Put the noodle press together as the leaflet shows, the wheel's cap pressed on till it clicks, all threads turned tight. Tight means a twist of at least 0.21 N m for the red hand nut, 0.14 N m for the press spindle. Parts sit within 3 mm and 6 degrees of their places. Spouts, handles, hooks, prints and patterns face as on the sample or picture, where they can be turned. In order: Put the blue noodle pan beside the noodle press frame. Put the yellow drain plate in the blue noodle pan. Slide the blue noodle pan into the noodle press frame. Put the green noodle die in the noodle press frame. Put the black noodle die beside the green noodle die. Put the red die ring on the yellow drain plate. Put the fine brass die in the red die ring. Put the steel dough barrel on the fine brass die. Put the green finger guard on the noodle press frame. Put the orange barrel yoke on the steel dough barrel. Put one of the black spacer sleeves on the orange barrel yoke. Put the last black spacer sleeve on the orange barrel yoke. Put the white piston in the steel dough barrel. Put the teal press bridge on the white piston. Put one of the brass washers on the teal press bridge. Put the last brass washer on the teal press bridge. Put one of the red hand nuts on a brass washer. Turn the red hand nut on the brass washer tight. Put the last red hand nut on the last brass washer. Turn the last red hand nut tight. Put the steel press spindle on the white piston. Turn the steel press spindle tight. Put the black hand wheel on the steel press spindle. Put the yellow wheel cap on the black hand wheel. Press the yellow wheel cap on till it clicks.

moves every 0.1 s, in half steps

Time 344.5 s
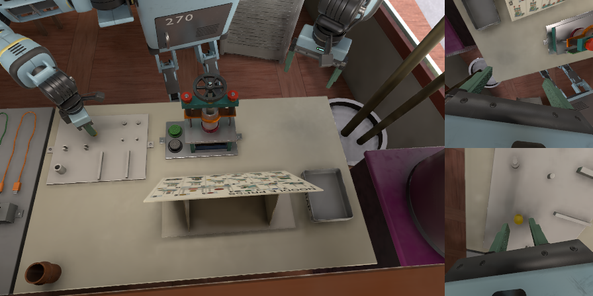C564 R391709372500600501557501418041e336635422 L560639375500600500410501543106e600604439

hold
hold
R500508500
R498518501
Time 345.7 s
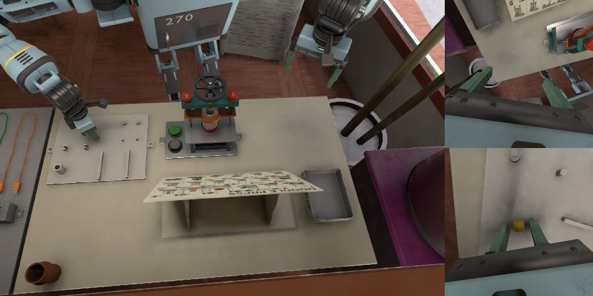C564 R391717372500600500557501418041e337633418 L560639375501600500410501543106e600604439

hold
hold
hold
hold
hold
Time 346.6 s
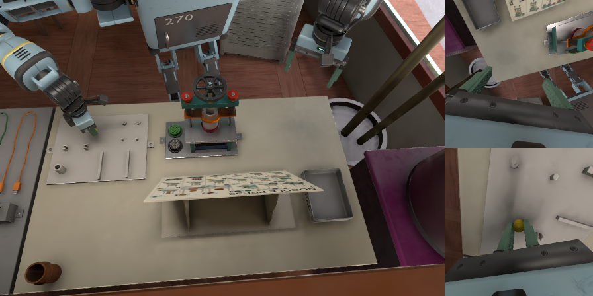C564 R393712372500600500557500418021e337633419 L559639375501600500410501543106e600604439

R547438498
R562428499
R569426499
R573426499
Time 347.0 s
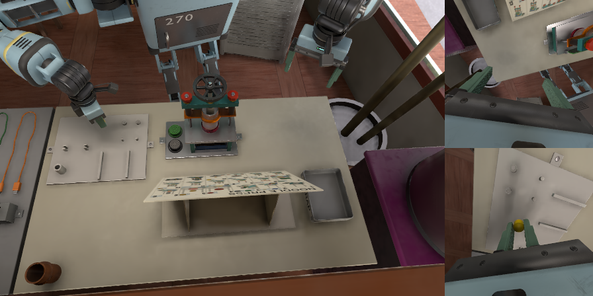C564 R407696372499600500557500418021e340631411 L560639375501600500410501543106e600604439

R575430498
R575430498e540462426
R575430498
R577430497
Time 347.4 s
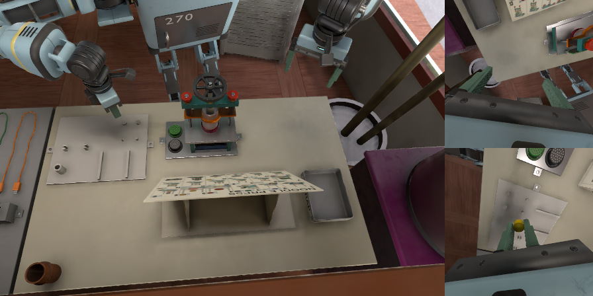C564 R423680371499600500557500418021e349623395 L560639375501600500410501543106e600604439

R578436499
R579434501
R578434499
R580436498e570444453
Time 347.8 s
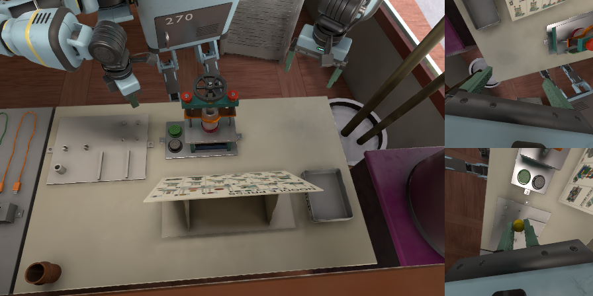C564 R441666371499600500557501418021e363613382 L560639375501600500410501543106e600604439

R582436499
R581436500500502500500
R582438499
R584440498
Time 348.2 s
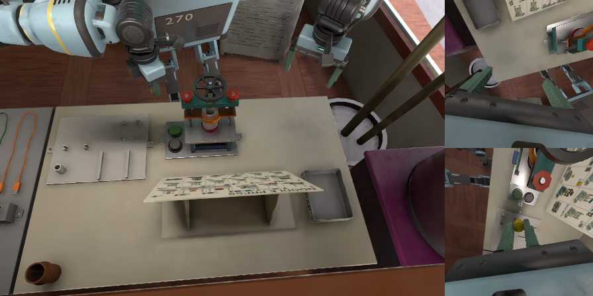C564 R459652371499600500556501417021e380602373 L560639375501600500410501543106e600604439

R585442499
R585444499e584456489
R590450499e588458493
R591458498
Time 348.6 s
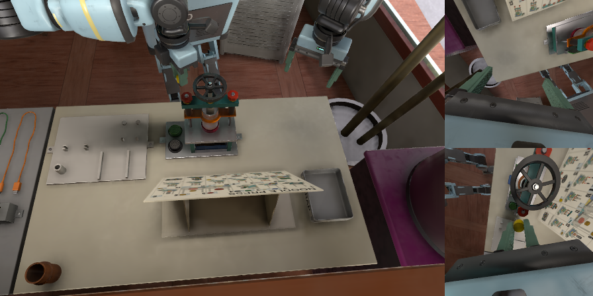C564 R478640371499600500556501417021e400592370 L560639375501600499410501543106e600604439

R589470497
R580484495
R558496496
R533508497
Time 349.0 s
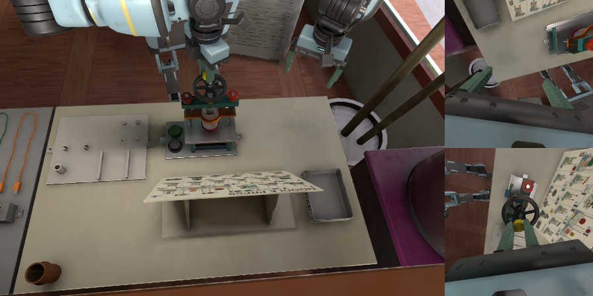C564 R494637370499600500556501417021e417589370 L560639375501600500410501543106e600604439

R514512496
R506510499
R503506501
R500504500
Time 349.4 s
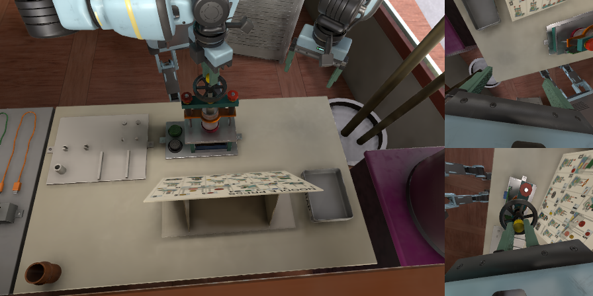C564 R495639370499600500556500417021e419590370 L560639375501600500410501543106e600604439

hold
hold
hold
R500502500
R500506500
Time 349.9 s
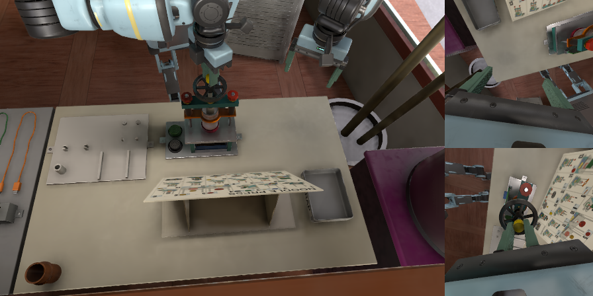C564 R495640370499600500556500417021e419590369 L560639375501600500410501543106e600604439

R500510500
R500512500
R500512500
R500510500
